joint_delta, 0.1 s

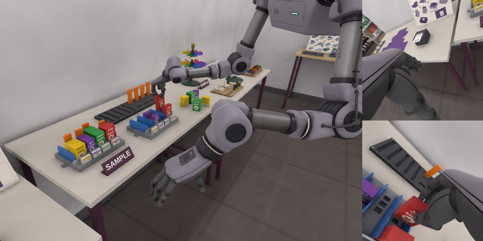R joints 8 7 76 -25 -61 47, 493 -406 151, -9 -10 -99, 76 -65 0, 19, tips 15 30 125, 22 65 125, 5 65 126, -12 43 55, -28 41 51. L joints 0 21 100 19 -62 4, 487 386 220, 0 0 -100, -100 0 0, 96, tips 15 12 123, 26 -105 124, 5 -106 125, -16 -106 122, -40 -102 103. Torso joints 740. Base. Camera 562 820 660, -14 -87 -47, -99 14 4

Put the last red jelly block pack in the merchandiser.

R502496483486512509485t502512497i500495499m500494498r500500500l500500500
